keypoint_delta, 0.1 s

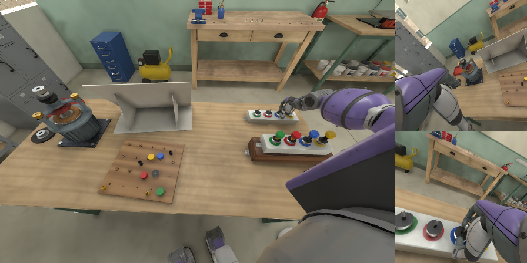R 445 515 509, -16 99 5, 30 0 95, 14, tips 17 26 107, 17 67 108, 6 44 68, -10 41 60. L -456 137 8, 0 100 0, 41 0 -91, 96, tips 15 12 123, 21 -106 124, 4 -106 125, -12 -107 122. Base. Head -24 53. Camera 566, 0 80 60, 100 0 0

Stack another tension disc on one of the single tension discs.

R500500500499500496501500504t500499500i500502500m500500500r500500500 B500500500 E499500
